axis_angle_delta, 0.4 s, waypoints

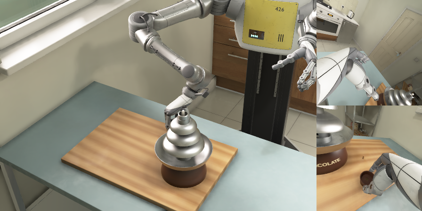R 629 -217 47, 24 17 -95, 59 -81 0, 24, tips 14 21 134, 17 76 135, 7 47 76, -11 44 68. L 555 154 347, 72 -57 -39, -59 -80 8, 104, tips 9 10 133, 25 -112 135, 7 -113 135, -11 -113 131. Base. Camera 1808 279 1086, -73 -36 -58, -41 91 -4

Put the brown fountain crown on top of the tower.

right position: 1.6 0.8 7.3; rotation: 0.31 -0.93 0.21 0.1; gripper: 0.9; thumb: 0.0 1.2 -0.2; index: 0.1 -1.2 -0.3; middle: 0.0 0.0 -0.5; ring: 0.0 0.1 -0.5
left position: 0.0 0.0 0.0; rotation: -0.99 -0.15 -0.05 0.1
base: 0.0 0.0 0.0
